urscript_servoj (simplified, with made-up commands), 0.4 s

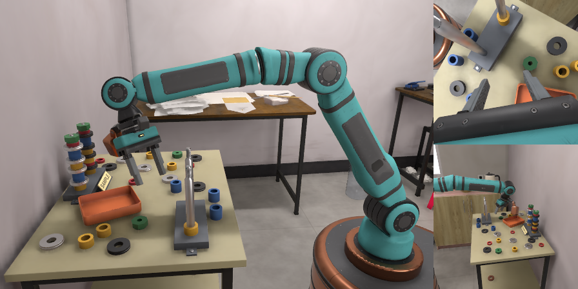R joints -11 28 71 19 97 51, 848 222 109, -32 26 -91, 65 76 -1, 66. Camera 669 1002 489, 0 -94 -35, -100 0 -1
servoj([-0.1887, 0.4966, 1.2347, 0.3245, 1.6876, 0.8892])
rq_move(101)

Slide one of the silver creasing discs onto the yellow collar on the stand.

servoj([-0.0499, 0.5360, 1.1865, 0.3376, 1.6983, 0.8899])
